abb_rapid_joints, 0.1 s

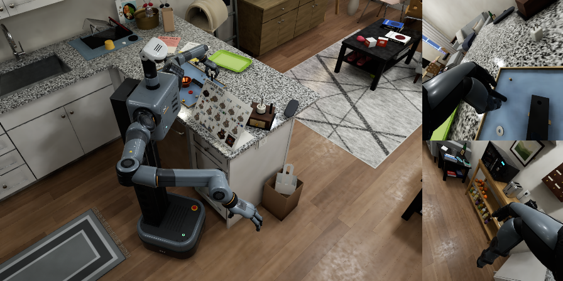R joints 52 93 -52 98 86 -51 20, 628 -446 314, 0 0 -100, 100 7 0, 96, tips 16 -13 122, 29 106 123, 6 107 124, -18 107 121. L joints -40 57 47 52 104 -62 -67, 83 811 75, 0 0 -100, -97 -24 0, 31, tips 17 -23 123, 26 -71 125, 6 -71 124, -13 -40 67. Torso joints 841. Base. Camera 739 -1152 1494, -23 66 -71, 95 30 -2
T_ROB_R: MoveAbsJ [51.9,92.6,-52.2,97.8,85.9,-50.9,19.5], vmax, fine, tool0;
T_ROB_R: g_MoveTo 96.0;
T_ROB_R: Set_thumb [16.5,-12.9,121.8];
T_ROB_R: Set_index [29.1,106.0,123.5];
T_ROB_R: Set_middle [5.6,106.8,124.4];
T_ROB_R: Set_ring [-18.0,106.9,121.0];
T_ROB_L: MoveAbsJ [-40.3,57.3,46.6,51.5,104.3,-62.3,-67.3], vmax, fine, tool0;
T_ROB_L: g_MoveTo 31.3;
T_ROB_L: Set_thumb [17.1,-22.9,123.0];
T_ROB_L: Set_index [25.7,-70.6,124.7];
T_ROB_L: Set_middle [5.6,-70.9,124.4];
T_ROB_L: Set_ring [-13.1,-40.1,66.7];
Set_torso [840.8];
Set_base [0.0,0.0,0.0];

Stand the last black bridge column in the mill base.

T_ROB_R: Set_thumb [16.7,-12.4,122.0];
T_ROB_R: Set_index [29.4,106.5,123.1];
T_ROB_R: Set_ring [-17.6,106.9,121.0];
T_ROB_L: MoveAbsJ [-40.3,57.3,46.6,51.6,104.3,-62.3,-67.2], vmax, fine, tool0;
T_ROB_L: g_MoveTo 25.9;
T_ROB_L: Set_thumb [17.1,-25.9,124.0];
T_ROB_L: Set_index [25.7,-66.6,124.7];
T_ROB_L: Set_middle [5.6,-66.9,124.4];
T_ROB_L: Set_ring [-13.1,-40.1,66.5];
